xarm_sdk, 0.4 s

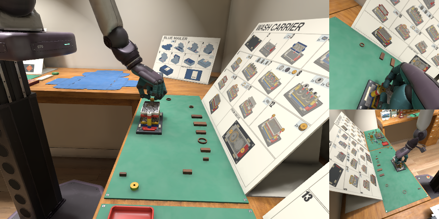R 503 54 949, -1 0 -100, 99 12 0, 4, tips 17 33 106, 18 59 109, 7 44 72, -10 41 65, -22 40 58. Base. Camera 690 -547 1186, -21 89 -39, 97 24 3
arm.set_servo_cartesian([502.9, 54.5, 949.3, -179.7, -0.1, 96.9])
arm.set_gripper_position(32)
arm.move_thumb(16.9, 33.3, 106.4)
arm.move_index(18.4, 59.2, 108.9)
arm.move_middle(6.6, 44.4, 72.3)
arm.move_ring(-9.8, 40.8, 64.6)
arm.move_little(-21.7, 39.6, 58.0)
base.move(0.0, 0.0, 0.0)

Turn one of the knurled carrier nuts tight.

arm.set_servo_cartesian([503.2, 55.7, 948.1, -179.7, -0.1, 96.8])
arm.set_gripper_position(63)
arm.move_thumb(9.5, 31.7, 106.4)
arm.move_index(27.0, 61.9, 108.9)
arm.move_middle(6.6, 44.4, 72.4)
arm.move_ring(-9.8, 40.8, 63.8)
arm.move_little(-21.5, 39.6, 58.0)
base.move(-0.2, 0.0, 0.0)
